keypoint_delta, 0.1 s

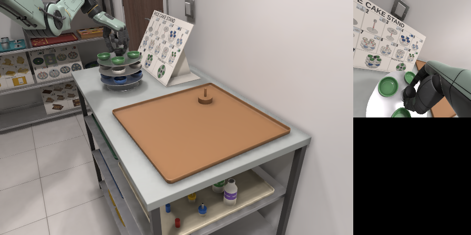R -272 382 1253, 0 100 1, 100 0 -8, 23, tips 19 27 149, 20 84 150, 8 54 84, -13 50 74. Base. Camera 562, -2 51 86, 100 3 0

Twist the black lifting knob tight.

R500500500496500501505500500t489500500i510500500m500500500r500500500 B500500500
